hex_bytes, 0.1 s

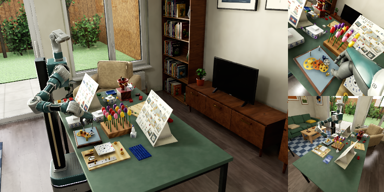R -449 867 1614, -16 97 20, 73 -2 69, 11, tips 15 28 124, 15 65 125, 6 43 74, -10 40 66, -22 39 59. Base. Camera 1787, -1 38 92, 100 4 0

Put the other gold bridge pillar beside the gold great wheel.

87E8B273F7F680882ADB7800800800800800800800800800800800800800800800800800800
